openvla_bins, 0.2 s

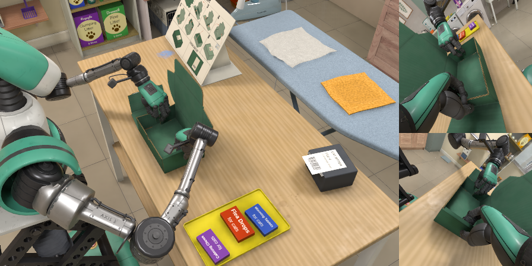R -46 74 1298, 2 68 73, -47 -64 61, 6, tips 16 43 123, 25 61 124, 4 67 126, -9 34 64, -20 35 59. L -160 -55 1435, 7 70 71, -71 -46 53, 7, tips 16 -25 125, 19 -32 95, 4 -62 125, -13 -64 122, -15 -46 100. Base. Camera 1026, -3 -70 -71

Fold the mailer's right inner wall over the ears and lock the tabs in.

128 128 128 128 128 128 0 128 128 128 128 128 128 128 128 128 128 128 128 128 128 128 128 128 128 128 128 128 0 128 128 128 126 131 126 127 129 129 128 129 127 127 129 128 128 128 128
